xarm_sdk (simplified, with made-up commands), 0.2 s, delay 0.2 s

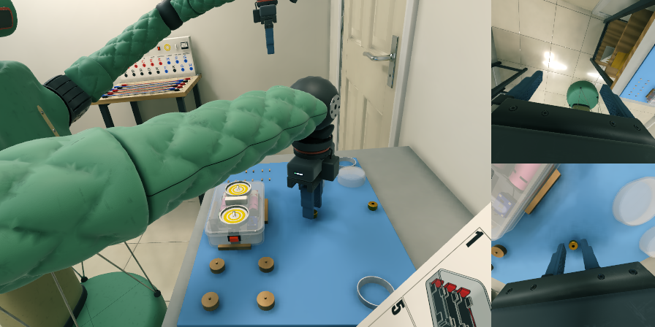R 809 -215 33, 0 0 -100, 52 86 0, 29. L 762 339 258, 0 0 -100, 0 -100 0, 110. Base. Camera 737 -693 402, -9 87 -48, 99 4 -11
right.set_servo_cartesian([809.3, -215.2, 33.3, -179.9, 0.0, 148.9])
right.set_gripper_position(227)
left.set_servo_cartesian([762.5, 339.1, 258.3, 180.0, 0.1, 0.0])
left.set_gripper_position(850)
base.move(0.0, 0.0, 0.0)

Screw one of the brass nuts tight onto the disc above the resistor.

right.set_servo_cartesian([809.8, -215.5, 25.8, -180.0, 0.0, 148.9])
right.set_gripper_position(8)
left.set_servo_cartesian([762.2, 339.0, 258.5, 180.0, 0.1, 0.0])
